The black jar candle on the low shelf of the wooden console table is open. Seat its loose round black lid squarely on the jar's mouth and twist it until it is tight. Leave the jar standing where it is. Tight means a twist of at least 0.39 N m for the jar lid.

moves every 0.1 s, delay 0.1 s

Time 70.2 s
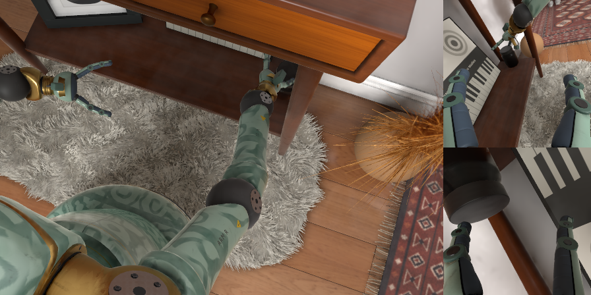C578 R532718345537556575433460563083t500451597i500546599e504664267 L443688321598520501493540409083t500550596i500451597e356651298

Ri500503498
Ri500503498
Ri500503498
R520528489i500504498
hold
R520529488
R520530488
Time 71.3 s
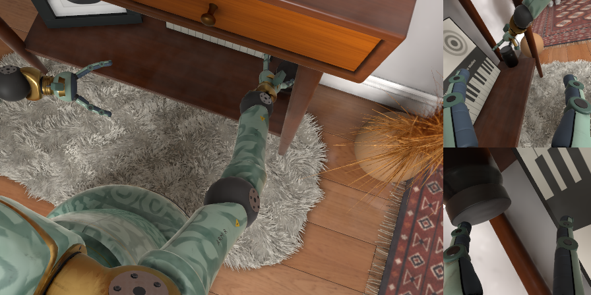C578 R532719345536556575433460563083t500451597i500546599e504664268 L443688321598520501493540409083t500550596i500451597e356651298

R519529490i500503498
Ri500503498
Ri500503498
R518529491495504499500i500504498
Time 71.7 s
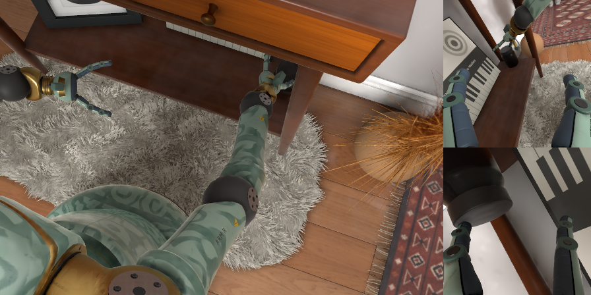C578 R532719345537556574433460563083t500451597i500546599e503664268 L443688321598520501493540409083t500550596i500451597e356651298

hold
Rt500498499
hold
Rt500495498
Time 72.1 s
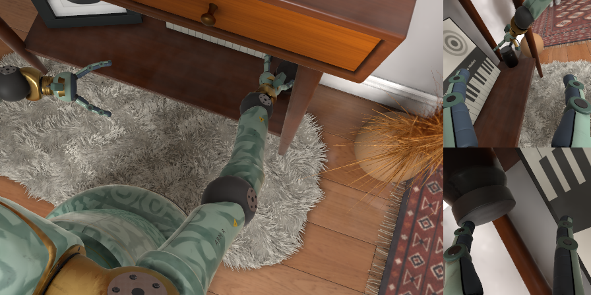C578 R532720344538556574433461563081t500454598i500546599e503664268 L443688321598520501493540409083t500550596i500451597e356651298

Rt500495498
R517528493t500495498
R516528494t500494498i500503498
R515529494t500494498i500503498
R514529494495503500500i500503498
R513529492495502500500i500503498
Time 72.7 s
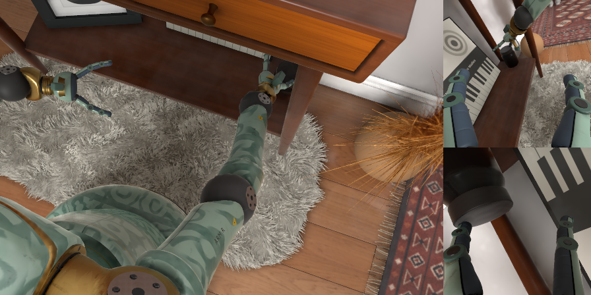C578 R532720345537556574433461563083t500451597i500546599e502664269 L443688321598520501493540409083t500550596i500451597e356651298

R513530492t500497498i500503497
R513530491495503500500
R512530491i500503498
R512530491495502501500t500501500
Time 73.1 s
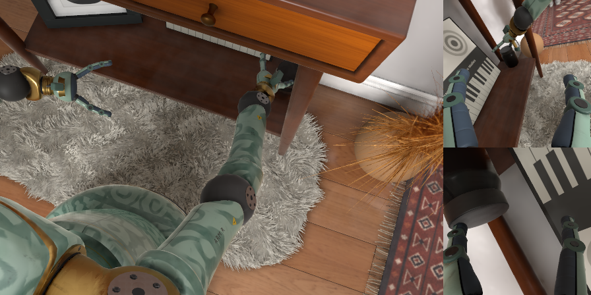C578 R530720345536556575431462561083t500447595i500547598e502664269 L443688321598520501493540409083t500550596i500451597e356651298

R512530492t500502501
R512529493495502501500
R512529493496502501500t500503502
R513529493496502501500t500504502 L501503502
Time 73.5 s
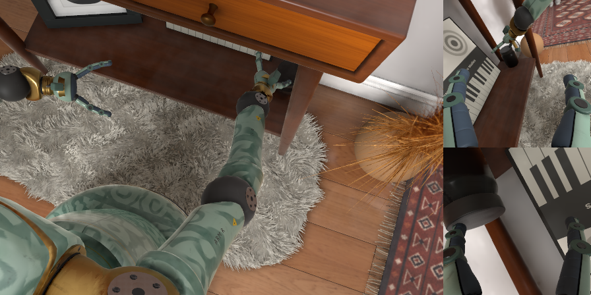C578 R529720345534556576429462560083t500446594i500550597e503664268 L443688321598520501493540409083t500550596i500451597e356651298

R513530493495502501500t500506503
Rt500507503
hold
Rt500509504
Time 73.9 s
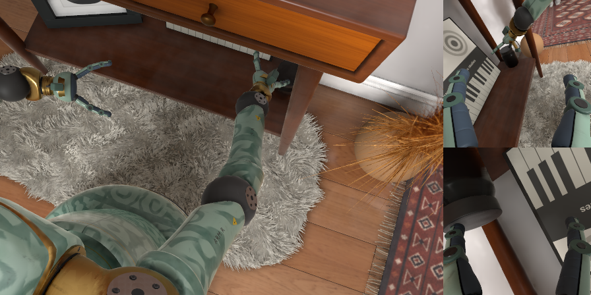C578 R528720345532556576428463558083t500446594i500550597e503664268 L443688321598520501493540409083t500550596i500451597e356651298

Rt500509504
Rt500510504
R513529495t500510504
R511529496498504502500
